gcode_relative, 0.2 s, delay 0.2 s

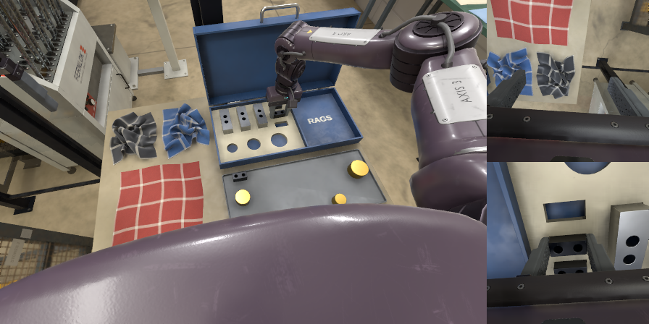R 589 -246 37, 0 0 -100, -1 100 0, 46. L 445 343 355, 0 0 -100, 0 100 0, 110. Base. Head -11 63. Camera 118 -12 637, 44 -9 -89, -20 -98 0

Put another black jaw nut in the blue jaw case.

T1 G91 G1 X0.4 Y-0.1 Z-0.9 A0.0 B0.0 C0.0 S36.7
